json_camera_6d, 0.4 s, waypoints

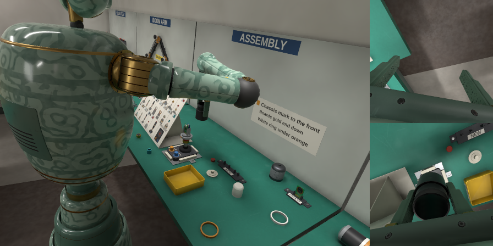R 78 -53 1036, -7 89 44, 35 44 -83, 54. L -521 -188 1306, -8 89 44, -99 -12 6, 110. Base. Camera 623, 8 -90 -44
{"right": {"position": [0.078, -0.053, 1.036], "rotation": [0.933, -0.096, 0.348, 0.353, 0.437, -0.827], "gripper": 0.054}, "left": {"position": [-0.521, -0.188, 1.306], "rotation": [-0.101, 0.431, -0.897, -0.991, -0.118, 0.055], "gripper": 0.110}, "base": [0.000, 0.000, 0.000]}

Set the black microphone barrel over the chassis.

{"right": {"position": [0.024, -0.037, 1.029], "rotation": [0.579, -0.322, 0.749, 0.812, 0.311, -0.494], "gripper": 0.043}, "left": {"position": [-0.521, -0.188, 1.306], "rotation": [-0.101, 0.431, -0.897, -0.992, -0.118, 0.055], "gripper": 0.110}, "base": [0.000, 0.000, 0.000]}
